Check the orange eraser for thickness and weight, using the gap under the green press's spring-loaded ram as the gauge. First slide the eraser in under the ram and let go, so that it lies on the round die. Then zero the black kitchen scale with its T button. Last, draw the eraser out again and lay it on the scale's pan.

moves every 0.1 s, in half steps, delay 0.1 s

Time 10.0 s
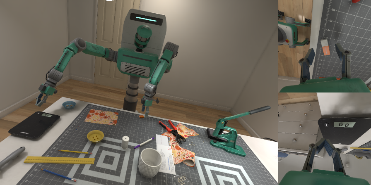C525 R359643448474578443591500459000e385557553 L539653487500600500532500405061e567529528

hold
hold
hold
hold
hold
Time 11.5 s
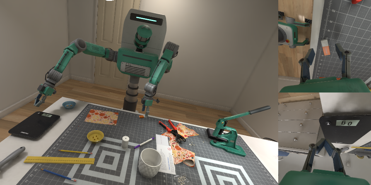C525 R358642447473577442591500458000e385558552 L539652487500600500531500405061e567529528

L506500503496500514500
L506502503493500521496
L508504503491500527500
L510504503490500531497
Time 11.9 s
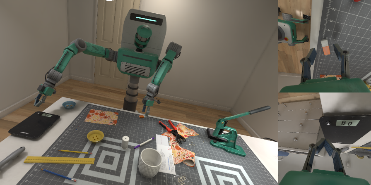C525 R358643447473577442591500458000e385558552 L540653487490599497531500405051e574528527

L510504503490500533500
L510504503490500533496
L508504503490500533500
L510504503490500533496
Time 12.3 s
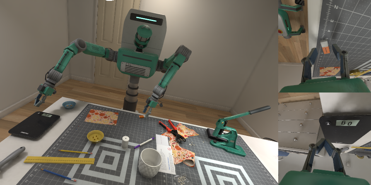C525 R358642447473577442591500458000e385558552 L541654487468594490531500405044e593532525

L510504503490500533500
L510504503490500533500
L505504505491502527500
L506508503493500521500
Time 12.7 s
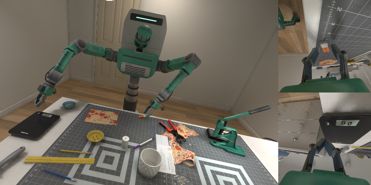C525 R358642447473577442591500458000e385558552 L543656488447583483531500405040e616544525

L504510502497500512500
L504512500497500506497
L500506500
L500502502500500500500
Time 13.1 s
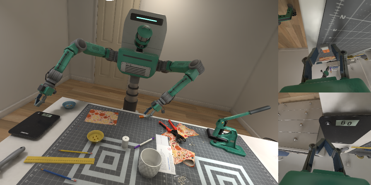C525 R359642447473577442591500458000e385558552 L543659488439576480531500405040e627554526

hold
L501496504500500500479
hold
L502498502
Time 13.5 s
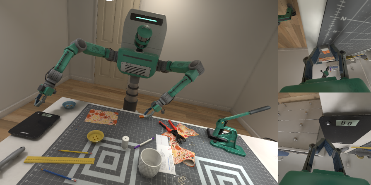C525 R358642447473577442591500458000e385558552 L543659488439576480531500405024e627554526

hold
hold
hold
L500500502
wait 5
L502488500
L506472501
